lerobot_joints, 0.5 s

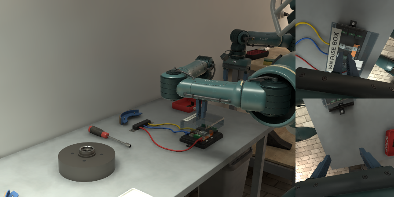R joints 106 56 -93 118 -77 95 -28, 390 -218 191, 0 0 -100, 100 1 0, 80. L joints 88 16 -88 97 -92 92 -8, 418 2 107, 0 0 -100, -100 -1 0, 11. Torso joints 340. Base. Camera -335 1279 652, 60 -74 -31, -77 -63 2
{"right_j1.pos": 106.5, "right_j2.pos": 55.7, "right_j3.pos": -93.0, "right_j4.pos": 117.8, "right_j5.pos": -77.0, "right_j6.pos": 94.9, "right_j7.pos": -27.9, "right_grip.pos": 72, "left_j1.pos": 88.0, "left_j2.pos": 16.1, "left_j3.pos": -87.7, "left_j4.pos": 97.3, "left_j5.pos": -91.5, "left_j6.pos": 91.8, "left_j7.pos": -8.1, "left_grip.pos": 10, "t1.pos": 340.0, "forward.pos": 0.0, "left.pos": 0.0, "turn_left.pos": 0.0}

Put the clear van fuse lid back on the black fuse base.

{"right_j1.pos": 106.5, "right_j2.pos": 55.7, "right_j3.pos": -93.0, "right_j4.pos": 117.8, "right_j5.pos": -77.0, "right_j6.pos": 94.9, "right_j7.pos": -27.8, "right_grip.pos": 72, "left_j1.pos": 86.9, "left_j2.pos": 16.0, "left_j3.pos": -88.5, "left_j4.pos": 97.5, "left_j5.pos": -92.7, "left_j6.pos": 90.8, "left_j7.pos": -7.8, "left_grip.pos": 0, "t1.pos": 340.1, "forward.pos": 0.0, "left.pos": 0.2, "turn_left.pos": 0.0}
